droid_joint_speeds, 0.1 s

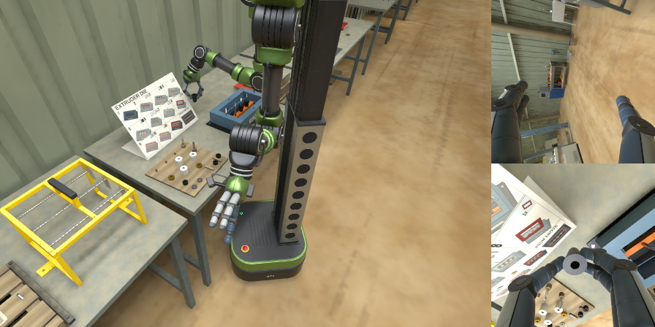R joints 35 -13 118 31 -78 131, 389 -367 1028, 0 1 -100, -97 -26 -1, 19, tips 0 -18 145, 12 19 146, -12 18 146. L joints 68 -5 135 0 -100 0, 261 663 1246, 36 87 -34, -13 -32 -94, 126, tips 0 75 145, 12 -74 147, -12 -74 147. Torso joints 833. Base. Camera 252 1067 1846, -8 -73 -68, -100 10 1

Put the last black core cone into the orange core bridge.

[0.72, -0.07, 0.04, 0.09, -0.08, -0.20, 0.97, 0.000, 0.000, 0.000, 0.000, 0.000, 0.000, 0.000, 0.000, 0.000, 0.00, 0.00, 0.00, 0.00, 0.00, 0.00, 0.00, 0.000, 0.000, 0.000, 0.000, 0.000, 0.000, 0.000, 0.000, 0.000, 0.000, 0.000, 0.000, 0.00]
